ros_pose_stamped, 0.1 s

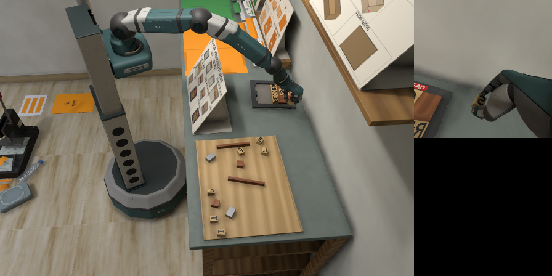R 689 -443 121, 10 9 -99, 68 -74 0, 14, tips 15 26 124, 15 67 125, 6 44 66. Base. Camera -146 -1258 1172, 27 57 -77, 90 -43 0
pose: {position: {x: 0.6893, y: -0.4428, z: 0.1213}, orientation: {x: -0.929, y: -0.363, z: -0.065, w: 0.025}}
gripper: {position: 0.0140}
thumb: {thumb_x: 0.0155, thumb_y: 0.0263, thumb_z: 0.1242}
index: {index_x: 0.0147, index_y: 0.0670, index_z: 0.1254}
middle: {middle_x: 0.0064, middle_y: 0.0436, middle_z: 0.0661}
base: {forward: 0.0000, left: 0.0000, turn_left: 0.000}

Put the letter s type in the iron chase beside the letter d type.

pose: {position: {x: 0.6976, y: -0.3941, z: 0.1111}, orientation: {x: -0.916, y: -0.396, z: -0.061, w: 0.024}}
gripper: {position: 0.0000}
thumb: {thumb_x: 0.0165, thumb_y: 0.0353, thumb_z: 0.1222}
index: {index_x: 0.0167, index_y: 0.0580, index_z: 0.1234}
middle: {middle_x: 0.0064, middle_y: 0.0446, middle_z: 0.0651}
base: {forward: 0.0001, left: 0.0000, turn_left: 0.000}
